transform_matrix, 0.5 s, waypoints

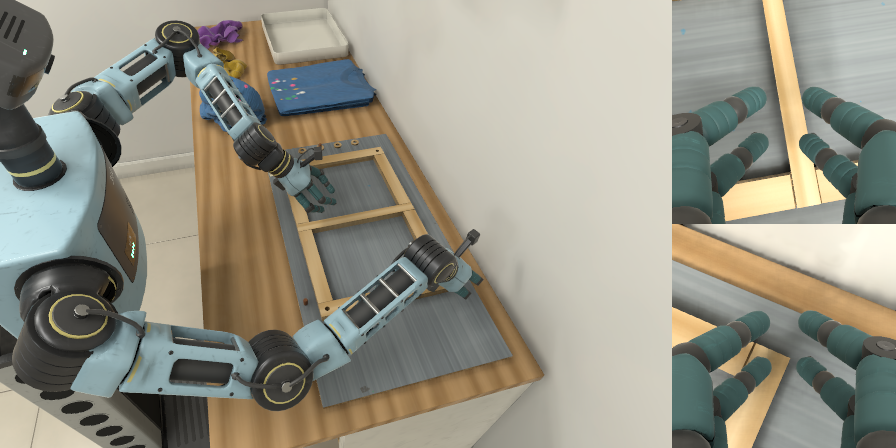R 725 -167 60, 59 21 -78, 33 -94 -1, 18, tips 19 -17 131, 19 17 131, -19 17 131, -19 -17 131. L 514 114 98, 62 -16 -76, -25 -97 1, 23, tips 19 19 132, 19 -19 131, -19 -19 131, -19 19 131. Base. Camera 300 -558 798, 23 63 -75, 94 -33 1
right matrix: 0.735 0.332 0.591 0.725 0.254 -0.943 0.214 -0.167 0.629 -0.007 -0.778 0.060; gripper: 0.018; thumb: 0.019 -0.017 0.131; index: 0.019 0.017 0.131; middle: -0.019 0.017 0.131; ring: -0.019 -0.017 0.131
left matrix: 0.741 -0.249 0.624 0.514 -0.187 -0.968 -0.165 0.114 0.645 0.006 -0.764 0.098; gripper: 0.023; thumb: 0.019 0.019 0.132; index: 0.019 -0.019 0.131; middle: -0.019 -0.019 0.131; ring: -0.019 0.019 0.131
base: 0.000 0.000 0.000

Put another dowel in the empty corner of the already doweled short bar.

right matrix: 0.734 0.332 0.592 0.648 0.255 -0.943 0.213 -0.218 0.629 -0.006 -0.777 0.111; gripper: 0.017; middle: -0.019 0.017 0.132
left matrix: 0.596 -0.612 0.520 0.471 -0.446 -0.791 -0.420 -0.012 0.668 0.018 -0.744 0.096
